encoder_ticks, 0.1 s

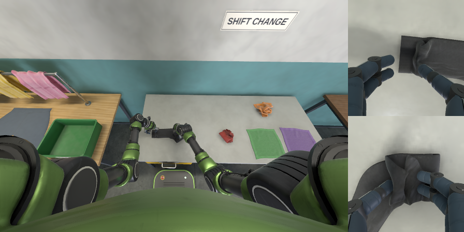R joints -24 -1 78 14 -39 158, 467 -34 836, 0 0 -100, -79 -61 0, 34, tips 0 -26 146, 12 25 146, -12 25 147. L joints 5 5 75 40 -83 83, 484 188 858, 0 0 -100, 8 -100 0, 36, tips 0 27 145, 12 -26 146, -12 -26 146. Torso joints 807. Base. Head 0 60. Camera 100 1 1796, 50 0 -87, 0 -100 0
1780,2042,2930,2211,1609,3845,34,0,-26,146,12,25,146,-12,25,147,2109,2100,2907,2506,1105,2989,36,0,27,145,12,-26,146,-12,-26,146,807,0,0,2048,2048,2731

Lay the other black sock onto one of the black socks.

1780,2035,2952,2206,1594,3850,34,0,-26,146,12,25,146,-12,26,146,2109,2100,2907,2506,1105,2989,36,0,28,145,12,-27,146,-12,-26,146,807,0,0,2048,2047,2731
